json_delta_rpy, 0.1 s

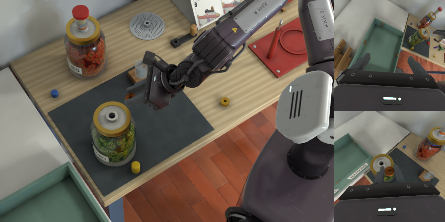R 504 -35 241, 63 34 -70, 48 -88 0, 27. L 261 418 354, 63 -27 -73, -13 -96 25, 110. Base. Camera 42 554 1433, 26 -44 -86, -82 -57 4

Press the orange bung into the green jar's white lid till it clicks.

{"right": {"position": {"x": -1.7, "y": 8.2, "z": -1.5}, "grip": 0.15}, "left": {"position": {"x": 0.2, "y": 0.6, "z": -0.2}}}
